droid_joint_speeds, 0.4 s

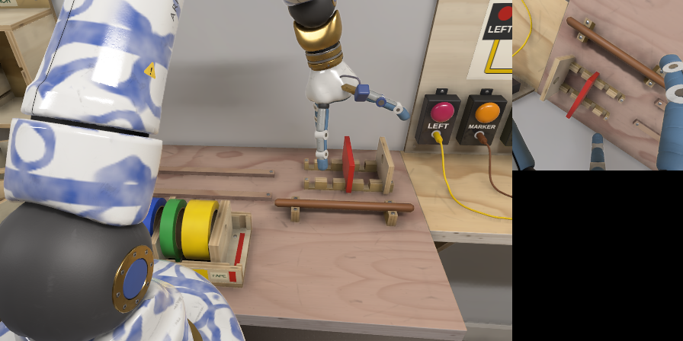R joints 12 35 -12 94 -12 47 -104, 521 -245 158, -1 -28 -96, -1 96 -28, 142, tips 0 -112 126, 75 43 145, -74 43 145. Torso joints 553. Base. Camera -113 -163 527, 81 11 -58, 11 -99 -4

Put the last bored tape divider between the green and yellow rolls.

[0.39, 0.54, 0.11, -0.99, 0.11, 0.37, -0.37, 0.00, 0.000, 0.000, 0.000, 0.000, 0.000, 0.000, 0.000, 0.000, 0.000, 0.000, 0.000, 0.000, 0.000]
